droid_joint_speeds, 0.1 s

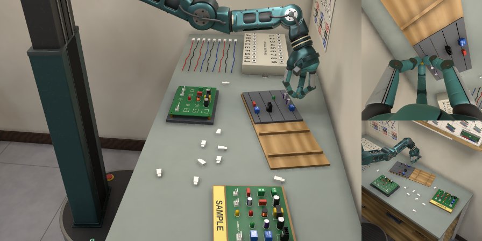R joints 10 59 37 -29 -69 -130, 687 -152 103, 0 0 -100, -57 82 0, 4, tips 0 -10 152, 9 5 152, -10 6 152. Torso joints 653. Base. Camera 357 -1232 715, -4 84 -55, 100 2 -4

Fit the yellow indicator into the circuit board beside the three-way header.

[0.00, 0.01, -0.05, -0.01, 0.03, 0.02, 1.00, 0.000, 0.000, 0.000, 0.000, 0.000, 0.000, 0.000, 0.000, 0.000, 0.087, 0.000, 0.000, 0.00]
